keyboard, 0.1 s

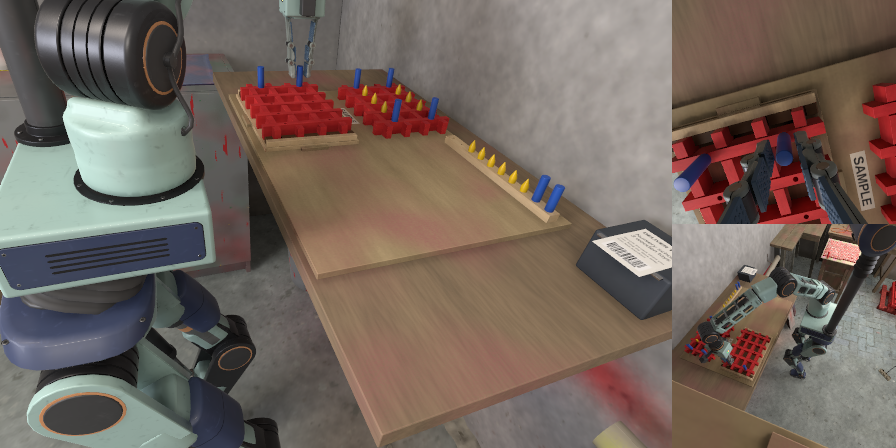R -60 316 1074, 1 100 0, 93 -1 36, 26. Base. Camera 1273, 6 59 80, 100 -10 0

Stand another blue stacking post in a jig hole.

> r13 s1
